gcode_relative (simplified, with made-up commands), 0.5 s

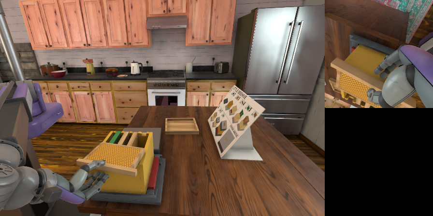R 575 -511 165, 58 81 -2, 0 -2 -100, 31, tips 15 24 122, 21 71 123, 4 70 123, -13 71 119, -28 73 107. Base. Camera 716 -886 494, 8 93 -37, 99 -10 -3

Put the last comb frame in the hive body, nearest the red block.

G91 G1 X4.1 Y11.7 Z-1.7 A1.0 B0.5 C0.5 S22.8
M100 (thumb) -0.1 5.2 0.0
M100 (index) 0.1 -2.3 -0.2
M100 (middle) 0.0 -3.8 -0.1
M100 (ring) 0.0 -4.9 0.0
M100 (little) -0.1 -7.4 -0.7
